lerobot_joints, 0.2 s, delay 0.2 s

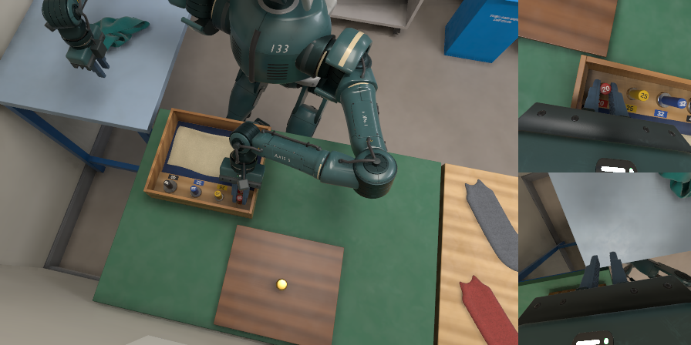R joints 114 80 -91 114 -77 109 -74, 357 -379 152, 0 0 -100, -94 -34 0, 20. L joints 105 36 -106 123 67 -86 -72, 451 142 50, 47 17 -86, 33 -94 0, 17. Torso joints 254. Base. Camera 620 315 961, -27 -17 -95, -53 85 0
{"right_j1.pos": 113.7, "right_j2.pos": 79.8, "right_j3.pos": -90.6, "right_j4.pos": 114.0, "right_j5.pos": -76.5, "right_j6.pos": 109.0, "right_j7.pos": -73.6, "right_grip.pos": 18, "left_j1.pos": 105.0, "left_j2.pos": 36.1, "left_j3.pos": -105.9, "left_j4.pos": 123.0, "left_j5.pos": 67.2, "left_j6.pos": -86.4, "left_j7.pos": -72.0, "left_grip.pos": 15, "t1.pos": 254.0, "forward.pos": 0.0, "left.pos": 0.0, "turn_left.pos": 0.0}

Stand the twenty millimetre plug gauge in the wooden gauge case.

{"right_j1.pos": 113.8, "right_j2.pos": 79.7, "right_j3.pos": -90.6, "right_j4.pos": 114.0, "right_j5.pos": -76.5, "right_j6.pos": 109.1, "right_j7.pos": -73.6, "right_grip.pos": 18, "left_j1.pos": 104.8, "left_j2.pos": 36.1, "left_j3.pos": -106.0, "left_j4.pos": 122.9, "left_j5.pos": 67.0, "left_j6.pos": -86.3, "left_j7.pos": -71.9, "left_grip.pos": 27, "t1.pos": 254.1, "forward.pos": -0.1, "left.pos": 0.1, "turn_left.pos": 0.0}
